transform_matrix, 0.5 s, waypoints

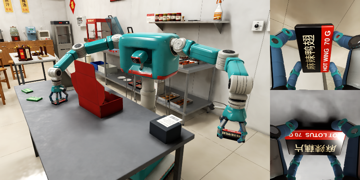R 540 -418 12, 0 0 -100, 76 -64 0, 79, tips 0 -47 123, 46 0 123, 0 45 123, -44 0 123. L 408 688 116, -1 1 -100, -57 -82 -1, 75, tips 0 44 123, 46 0 123, 0 -44 123, -47 0 123. Base. Camera 1144 772 547, -73 -58 -35, -62 78 -1
right matrix: 0.645 0.764 -0.001 0.540 0.764 -0.645 0.001 -0.418 0.000 -0.001 -1.000 0.012; gripper: 0.079; thumb: 0.000 -0.047 0.123; index: 0.046 0.000 0.123; middle: 0.000 0.045 0.123; ring: -0.044 0.000 0.123
left matrix: 0.820 -0.572 -0.008 0.408 -0.572 -0.820 0.014 0.688 -0.015 -0.007 -1.000 0.116; gripper: 0.075; thumb: 0.000 0.044 0.123; index: 0.046 0.000 0.123; middle: 0.000 -0.044 0.123; ring: -0.047 0.000 0.123
base: 0.000 0.000 0.000

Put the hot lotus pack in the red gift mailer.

right matrix: 0.645 0.764 -0.005 0.540 0.764 -0.645 0.001 -0.418 -0.002 -0.004 -1.000 0.043; gripper: 0.064; thumb: 0.000 -0.037 0.122; index: 0.027 0.000 0.121; middle: 0.000 0.028 0.120; ring: -0.028 0.000 0.121
left matrix: 0.820 -0.572 -0.008 0.408 -0.571 -0.820 0.014 0.688 -0.015 -0.007 -1.000 0.117; gripper: 0.060; thumb: 0.000 0.033 0.121; index: 0.028 0.004 0.120; middle: 0.002 -0.029 0.120; ring: -0.032 0.004 0.121
